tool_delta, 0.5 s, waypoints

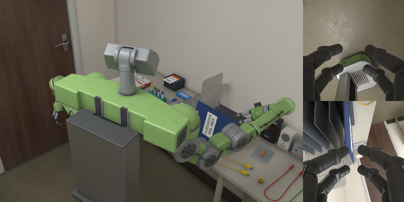R 490 939 1277, -58 65 49, -76 -21 -61, 12, tips 18 -14 146, 18 14 147, -18 14 146, -18 -14 147. L -484 1091 1422, 0 100 0, 86 0 51, 33, tips 18 25 147, 18 -25 147, -18 -25 147, -18 25 147. Base. Camera 1198, 1 55 83, 100 -2 0

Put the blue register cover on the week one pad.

R518487507499504493499t500500500i500499500m500500501r500500500 L500500500500500500501t500500500i500500500m500500500r500500500 B500500500
